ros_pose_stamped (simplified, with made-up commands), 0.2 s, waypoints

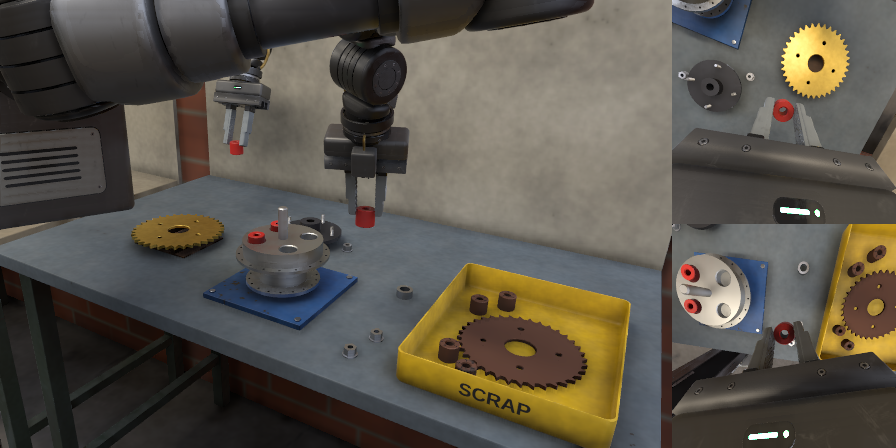R 455 -179 206, 20 21 -96, 75 -67 1, 27. L 455 296 207, -28 -20 -94, -59 81 0, 28. Base. Camera 0 -787 471, 52 78 -36, 84 -54 3
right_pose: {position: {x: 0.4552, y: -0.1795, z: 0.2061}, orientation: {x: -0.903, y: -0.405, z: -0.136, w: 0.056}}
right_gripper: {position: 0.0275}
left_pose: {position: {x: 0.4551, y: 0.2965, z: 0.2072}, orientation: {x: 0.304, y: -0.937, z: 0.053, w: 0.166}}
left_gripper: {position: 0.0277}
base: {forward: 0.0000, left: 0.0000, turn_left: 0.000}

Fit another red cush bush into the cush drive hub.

right_pose: {position: {x: 0.4266, y: -0.1220, z: 0.2060}, orientation: {x: -0.844, y: -0.515, z: -0.126, w: 0.079}}
right_gripper: {position: 0.0000}
left_pose: {position: {x: 0.4549, y: 0.2954, z: 0.2081}, orientation: {x: 0.304, y: -0.937, z: 0.053, w: 0.166}}
left_gripper: {position: 0.0009}
base: {forward: -0.0001, left: 0.0000, turn_left: 0.000}
